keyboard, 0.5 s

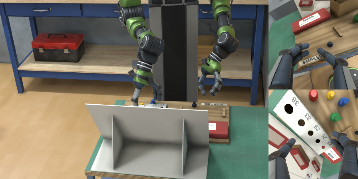R -10 952 1518, 8 100 -2, 71 -4 70, 99, tips 0 -59 146, 12 58 147, -12 57 147. L 255 999 1656, -19 62 -76, -80 34 48, 22, tips 0 20 145, 12 -19 147, -12 -19 147. Base. Camera 1074, -3 50 86, 100 7 0

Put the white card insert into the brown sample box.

R> a5 w1 i1 e20 j1 L> a17 e5
